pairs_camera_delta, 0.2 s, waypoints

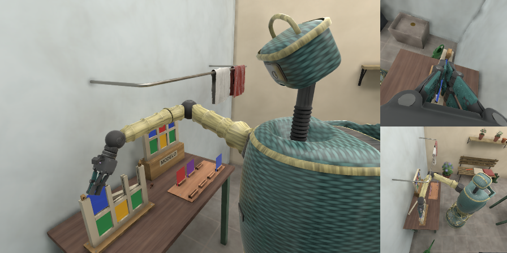R -408 273 853, -32 93 -20, -83 -17 53, 3. Base. Camera 801, -3 -94 -34

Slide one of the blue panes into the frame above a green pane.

position x=+1 y=+10 z=+4 rotation rx=+0.0 ry=+0.0 rz=-0.1 grip=-3 | base forward=+0 left=+0 turn_left=+0.0
